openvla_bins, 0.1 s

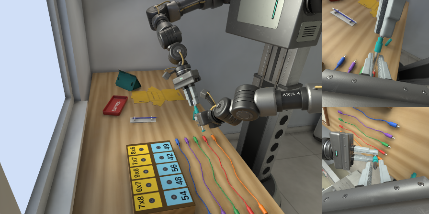R 134 -20 913, 32 95 -4, -60 24 76, 18. L 157 44 905, -29 14 95, 90 -29 32, 13. Base. Camera 1323, 3 -88 -48

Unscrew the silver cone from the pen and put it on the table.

128 128 128 141 167 126 43 128 128 128 128 128 128 1 128 128 128
